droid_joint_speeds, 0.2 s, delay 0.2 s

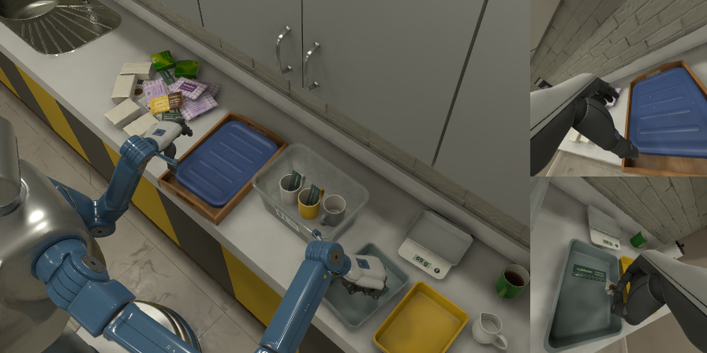R joints 29 71 -30 100 40 -76 49, 698 -669 104, -9 -15 -98, 86 -51 0, 0, tips 24 55 155, 27 72 156, 9 64 89, -15 61 80, -31 60 72. L joints 18 -5 -31 134 137 115 -149, 599 113 189, 22 11 -97, -84 -49 -25, 130, tips 21 9 177, 30 -142 178, 6 -143 178, -18 -143 173, -39 -142 148. Torso joints 449. Camera 114 -1012 1612, 35 47 -81, 74 -67 -7

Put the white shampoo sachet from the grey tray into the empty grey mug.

[0.31, -0.18, -0.08, 0.10, -0.11, -0.20, -0.37, 1.00, 0.000, 0.000, 0.000, 0.000, 0.000, 0.000, 0.000, 0.000, 0.000, 0.000, 0.000, 0.000, 0.000, 0.000, 0.000, 0.00, 0.00, 0.00, 0.00, 0.00, 0.00, 0.00, 0.04, 0.000, 0.000, 0.000, 0.000, 0.000, 0.000, 0.000, 0.000, 0.000, 0.000, 0.000, 0.000, 0.000, 0.000, 0.000, 0.000]
